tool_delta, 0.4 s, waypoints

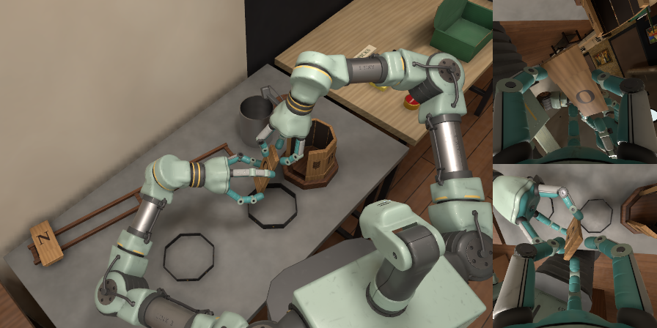R 45 825 659, -28 96 -5, 94 29 20, 35, tips 0 -26 147, 23 13 147, -22 12 147. L 7 906 647, 93 31 18, -19 1 98, 79, tips 0 37 147, 43 -29 147, -44 -29 147. Base. Camera 1131, -3 80 60, 100 3 0

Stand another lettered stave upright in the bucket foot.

R499499511500502501484t500508500i493496500m508495500 L499500500500501500486t500490498i500505500m501506500 B500500500
